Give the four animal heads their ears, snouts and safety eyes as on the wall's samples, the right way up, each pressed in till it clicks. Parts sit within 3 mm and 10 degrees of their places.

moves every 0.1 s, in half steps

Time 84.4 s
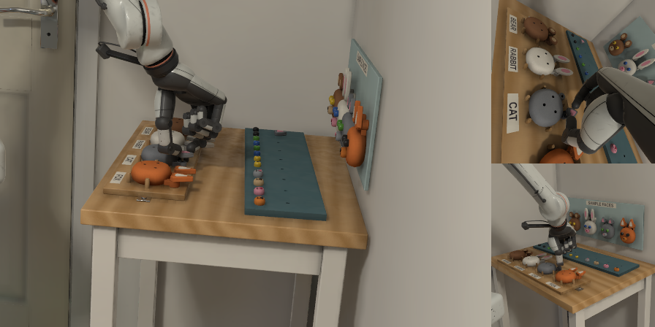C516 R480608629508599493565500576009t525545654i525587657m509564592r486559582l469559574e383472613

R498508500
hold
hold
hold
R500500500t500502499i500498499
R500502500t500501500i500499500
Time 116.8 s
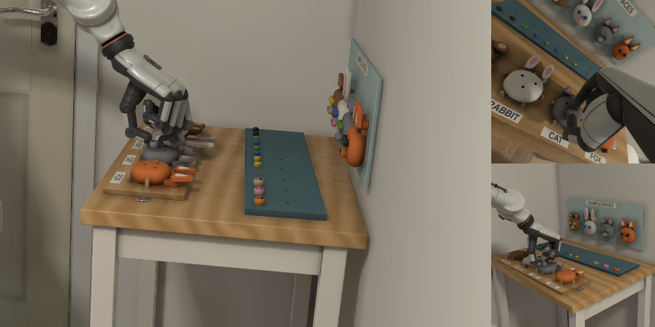C516 R464606636497600498600503494002t525549655i525582657m509562596r486559586l470557578e339500620

R500514500t502515493i503486493m500500497r500501497l500501498
R500522500t502516492i503485492m500500496r500501496l500501497
R498530500t502520491i503482491m500500496r500501496l500501497
R496536500t503523489i504480490m500501497r500501497l500501497
R496536500t504526487i505478488m500501497r500501497
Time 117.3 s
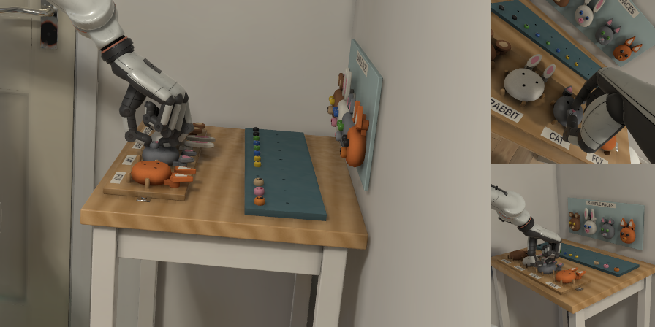C516 R464608636498600498600501495003t524548654i526581655m509563591r486560581l469558574e340500620

Rt504529486i505476486m500501498
Rt505532484i506473484
Ri506473485r499501499
R496532500t503524489i504479489
R496516500t501509497i501492497r500500499
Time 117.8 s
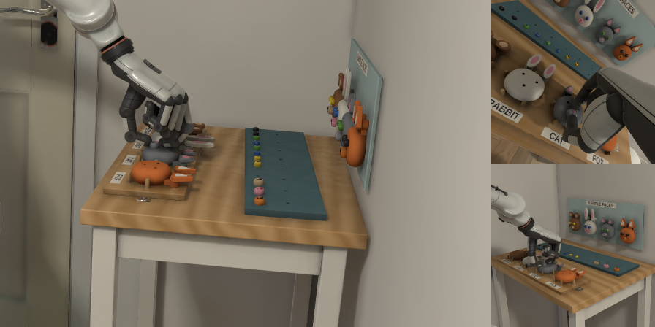C516 R464608636498600498600502495003t524548653i526582655m509564589r485561579l469559573e340500620

R496500500t500499500i500500501r501499500
R496496500t500498500i500501500
R500492498t500497500i500502500
R510484496500498500500
R522476489i499504500m500499505r500499502l501498503
